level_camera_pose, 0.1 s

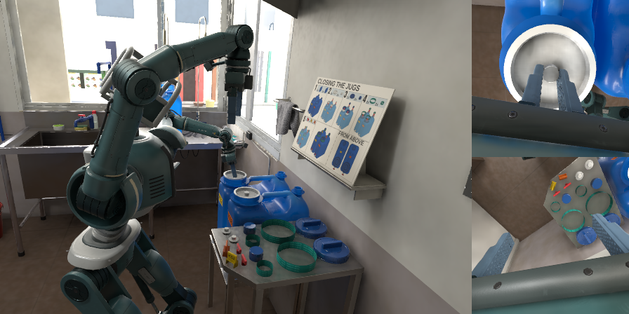R 6 166 864, 0 100 0, 14 0 99, 110. L 24 572 1433, 25 97 3, 9 0 -100, 21. Base. Camera 1482, 2 32 95, 100 -6 0
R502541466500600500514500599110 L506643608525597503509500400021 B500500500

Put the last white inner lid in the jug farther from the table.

L506645608525597503509500400009
